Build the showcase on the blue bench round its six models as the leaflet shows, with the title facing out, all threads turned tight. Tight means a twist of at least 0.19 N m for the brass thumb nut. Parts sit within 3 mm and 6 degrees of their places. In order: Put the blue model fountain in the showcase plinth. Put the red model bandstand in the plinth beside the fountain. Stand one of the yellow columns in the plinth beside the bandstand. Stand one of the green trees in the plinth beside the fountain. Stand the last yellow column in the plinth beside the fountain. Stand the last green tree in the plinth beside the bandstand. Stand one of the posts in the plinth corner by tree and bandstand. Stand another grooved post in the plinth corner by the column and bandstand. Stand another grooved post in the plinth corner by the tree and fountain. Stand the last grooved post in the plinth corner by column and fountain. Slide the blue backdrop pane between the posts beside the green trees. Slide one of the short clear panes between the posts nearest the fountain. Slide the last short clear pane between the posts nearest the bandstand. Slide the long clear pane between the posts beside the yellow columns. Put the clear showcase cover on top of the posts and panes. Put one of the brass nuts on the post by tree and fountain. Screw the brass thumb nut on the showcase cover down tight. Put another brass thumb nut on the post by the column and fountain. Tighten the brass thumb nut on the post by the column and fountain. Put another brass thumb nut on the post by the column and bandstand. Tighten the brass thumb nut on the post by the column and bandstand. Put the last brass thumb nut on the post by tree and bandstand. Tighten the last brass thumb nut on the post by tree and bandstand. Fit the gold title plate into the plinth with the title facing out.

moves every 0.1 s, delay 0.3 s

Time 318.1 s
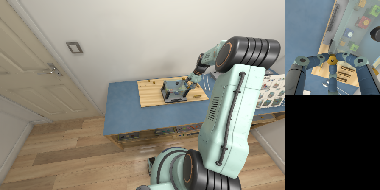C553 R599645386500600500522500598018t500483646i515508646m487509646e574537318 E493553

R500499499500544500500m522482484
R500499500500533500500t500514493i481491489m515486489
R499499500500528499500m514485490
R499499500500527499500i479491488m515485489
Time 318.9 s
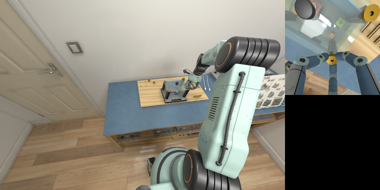C553 R599645386500600500599500512018t500482646i515507646m487509646e574537318 E493553

R499499501500520500500
R499499501500513500500
R500499501500510500500i472490483m518478484
R500499501500509500500
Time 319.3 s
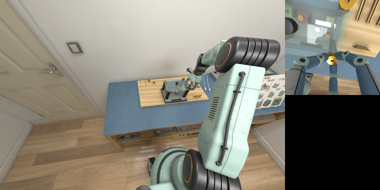C553 R599645386500600500596500473018t500482646i516506646m488510646e574537318 E493553

R500499501500509500500i472491483m517476483
R500499501500509500500
R500500500500499500500
Rt501520489i472492483m517475483
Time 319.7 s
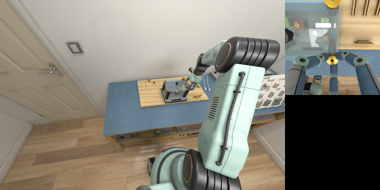C553 R599645386500600499592500460018t500482646i516506646m488511646e574537318 E493553

hold
hold
Rt501520489i472492483m517475483
Rt501516492i478491488m515480487
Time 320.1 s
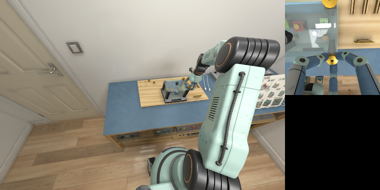C553 R599645386500600500591500459017t500482646i515506646m488510646e574537318 E493553

Rt500506497i491497496m506493496
Rt500499500i501500500m499500500
Rt500497500i502502500m497501500
Rt500496500i504503500m496502500
Rt500494500i505505500m492502500
Rt500496500m492501500
Rm495500500
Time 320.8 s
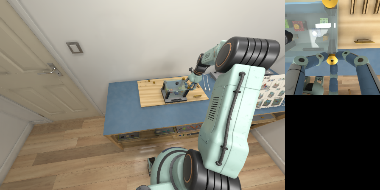C553 R600645386500600500591500459023t500479646i517507646m486512646e574537318 E493553

Ri501502500
hold
hold
R499488501500499500500t500499501i501501501m499501501
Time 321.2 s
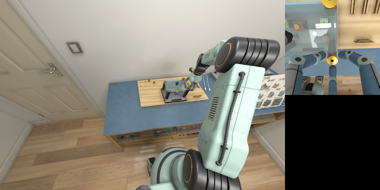C553 R599645386500600499591500459034t500475646i522512646m478513646e574537318 E493553

R497476503500496500500i501501501
R490476507501486500500i501501500
R483484512502475501500
R479491517503469501500
R477497518503467501500
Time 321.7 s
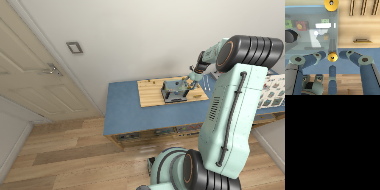C553 R598639387500600500593500464036t500474647i523513647m478513647e573534316 E493553

R477500518503466500500
R477500518503466500500
R476500518503466500500
R476501518504466499500
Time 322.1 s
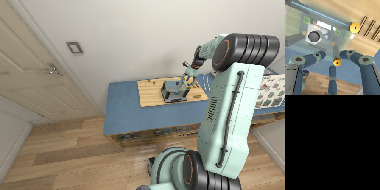C553 R589636394498600503599501510037t500474647i523513647m477513647e569535318 E493553

R476501518504466499500
R477500517504467499500
R477500517504466498500
R477500518504466498500
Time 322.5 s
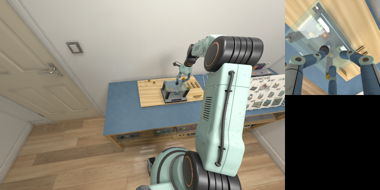C553 R579636402497600507581498558037t500474647i523513647m477513647e564538321 E493553

R477500518504467498500
R477501518505466497500
R477501518505467497500
R476501518505466497500
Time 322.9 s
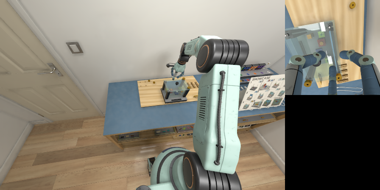C553 R568636410495599511542492590037t500474647i523513647m477513647e560541324 E493553

R477504518505467496500
R477505518505467496500
R477507518505466496500
R477508518505466495500
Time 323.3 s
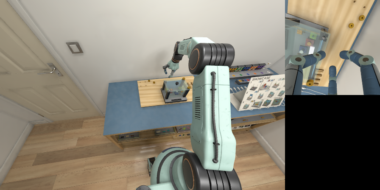C553 R558636418494599516492484598037t500474647i523514647m477513647e556546328 E493553

R476511518506467494500
R476515517506467494500
R476520517506467494500
R478525518506468494500
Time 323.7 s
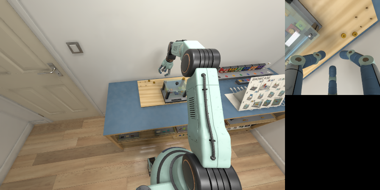C553 R548639426492598519444480580037t500474647i523514647m477513647e551554332 E493553

R478536518505468494500
R480545516505471494500
R485547511504479496500
R491544506503487498500
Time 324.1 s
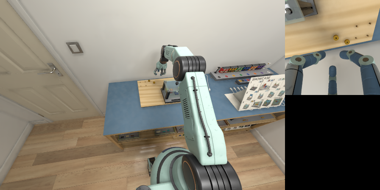C553 R538649434491597523411482542037t500474647i523514647m477513647e547567338 E493553

R496536503502494499500
R499525502
R500513500501499500500
R500504500
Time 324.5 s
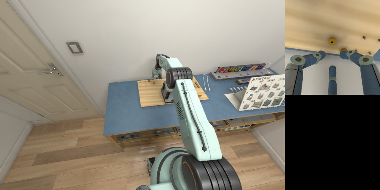C553 R532669438490596525402486515037t500474647i523514647m477513647e545582341 E493553

hold
hold
R501507499
R502514498
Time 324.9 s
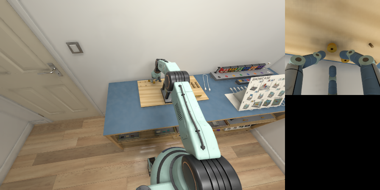C553 R532673439490596526402486513037t500474647i523514647m477513647e545584341 E493553

R501515499
R500511500
R500506500
hold
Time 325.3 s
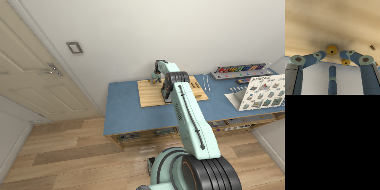C553 R532677438490596526402486513037t500474647i523514647m477513647e545587341 E493553

R500501500t500499500
hold
Rt500505500i496497500m505497500
hold
Ri496497500m505497500
Rt500505500i496498500m504497500
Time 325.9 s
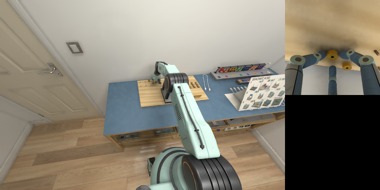C553 R532679438490596526402486513037t500474646i523513647m477513647e545588342 E493553

Rt500502499i497499499m503498499
Rt500506497i492496496m507496496
Rt500510495i488492493m511493493
Rt500507497i492493496m507496496
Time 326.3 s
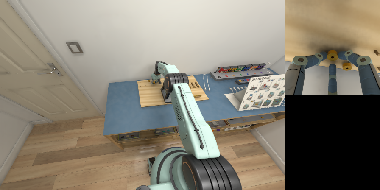C553 R532679438490596526402486513026t500479647i519511647m483510647e545588342 E493553

Rt500503499i498494499m500500501
Rt500504498i497493498m497502502
Rt500506498i495491497m499501501
Rt500504499i497494498m499501500
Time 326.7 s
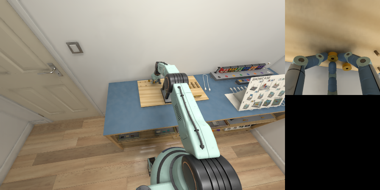C553 R532680438490596526402486513018t500480646i516512646m491505642e545588342 E493553

R500500500
R500498500
R500487500
R500473499
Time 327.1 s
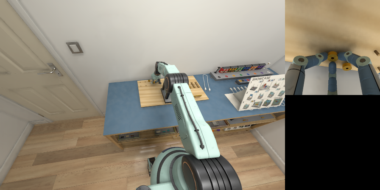C553 R532680438490596526402486513020t500480646i518511646m489506644e545588342 E493553

R502458497499499499500
R503449493499497499500
R506444486499494499500t500505498
R509444478499491499500
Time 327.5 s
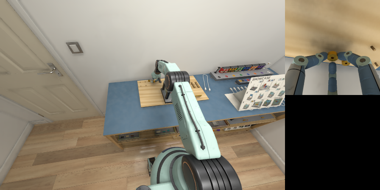C553 R532671438490596526402486513021t500480647i518511646m489507644e545579340 E493553

R514451468498486499500t500506497i495493497m502499499
R518459458498482500500t500507497i493492496m503498499
R521474450498479500500t500508497i492491495m504497498
R523485444498476499500t500508496i490491494m505497497
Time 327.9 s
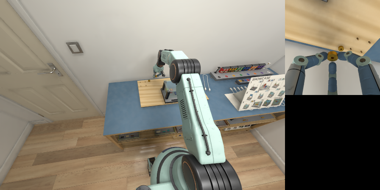C553 R535648430489596524401488502020t500480646i518511646m489507644e548555332 E493553

R523494442499475499500t500509496i489490494m505497497
R523498442499475500500m503498498
R523500446499477501500t500509496i490489494m501500500
R520501453499480501500
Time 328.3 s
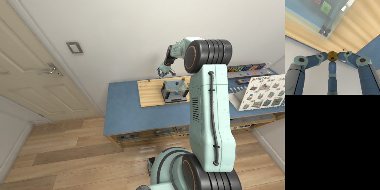C553 R544637408483597518405489471017t500480646i517511646m493504642e554534319 E493553

R515501464499484501500
R510501475499489500500
R505501488499494500500t500508497i493489495m499501500
Rt500506497i495490496m497502501
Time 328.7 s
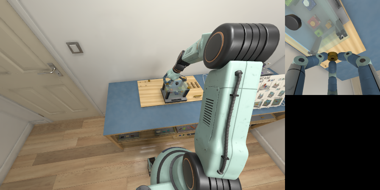C553 R553637386477597512419488442016t500481646i517511646m493504642e559525309 E493553

R500500500
R500500500
Rt500504498i497495498m497502502
R501503500501500501500
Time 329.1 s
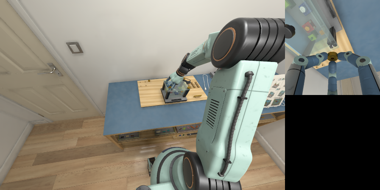C553 R555638381476597510424488436018t500480646i518510646m492505642e560524308 E493553

R501505500501500503500
R502506499502500504500
R502505499502500504500
R502505500502500504500
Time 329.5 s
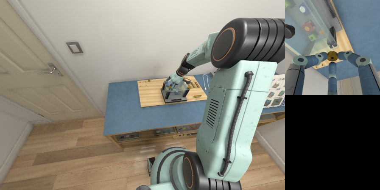C553 R555638381475596510424487436021t500479646i518510646m489507644e560524308 E493553

R501506500502500504500
R501505500
R500505500
R500505500
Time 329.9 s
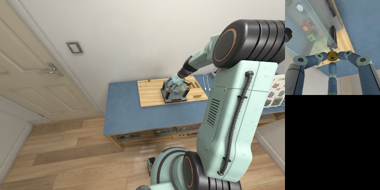C553 R556641381469594513425485436021t500480646i519510646m488507644e562525309 E493553

R500505500
R500504500
R500503500
R500502500
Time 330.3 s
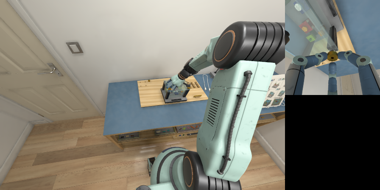C553 R556643381468594514425484436021t500480646i519510646m488507644e563526310 E493553

hold
Rt500505499i496494498m501499500
R500500500t500506498i494493497m503498499
hold
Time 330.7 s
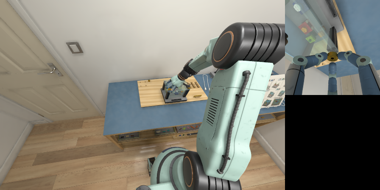C553 R556644381468594514425484436021t500480646i518510646m488507644e563526311 E493553

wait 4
Rt500503499i497496499
Rt500501500i500499500m500500499
Rt500498500i502501500m498501500
Rt500496500i504502500m496502501
Rt500496500
hold
Ri501500500m493504501
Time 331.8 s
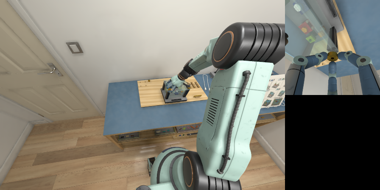C553 R556644381468594514425484436021t500478646i519511646m490506643e563526311 E493553

Rt500499500m492505502
R500500500500498498500m492505502
R500500500499492495500
R500500500499488493500
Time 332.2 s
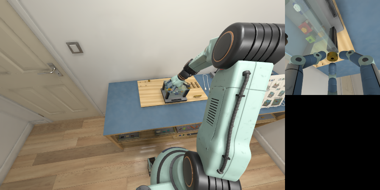C553 R556644381468594514425484436029t500475646i522513646m485509644e563526311 E493553

R501500501499487492500m498501501
R500500500499487492500
R500501500499487492500
R500501500500487492500
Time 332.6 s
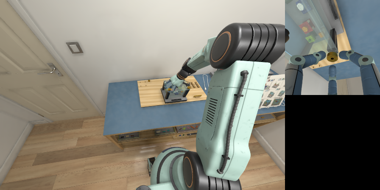C553 R556644381474596509433489427035t500475646i522512646m479512646e561527311 E493553

R500500500499487492500
R501500500499487492500
R500501500499487492500i500501501
R500500500499487492500
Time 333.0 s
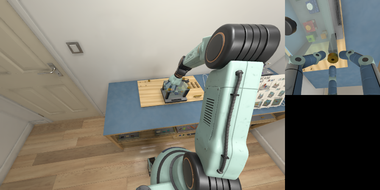C553 R556644381485599504448495415035t500475646i522512646m478513647e558528312 E493553

R500500500499487493500
R500500500500490494500
hold
hold
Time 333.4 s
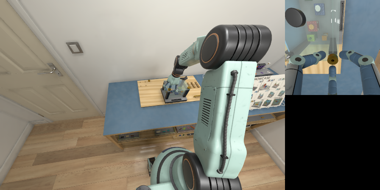C553 R557644381496600500465499406036t500475646i522513647m478513647e555528313 E493553

hold
R500500500500501500500t500504501i495497500m505497500
R499500500500502500500
R499500499500504500500t500505500i495496500
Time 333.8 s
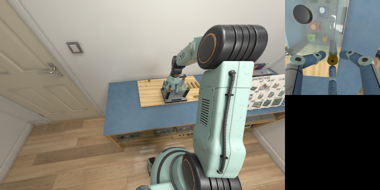C553 R557644381500600501471501404036t500475646i522513647m478513647e554528313 E493553

R500500499500507500500t500506500i495496500m505497500
R500500500500513500500t500506500i495497500m505497500
R500500500500521500500t500501500i497498500m505497500
R500500500500536500500t500503499i496498498m502499499
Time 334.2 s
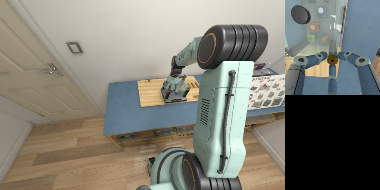C553 R557644381500600501465501406024t500480647i517510647m483510647e554528313 E493553

R500501500500549500500t500508496i489495494m508495495
R500501501500555500500t500513494i484492491m513491492
R500500501500558500500t500516492i480490488m517488489
R500500500500557500500i481490489m516487490
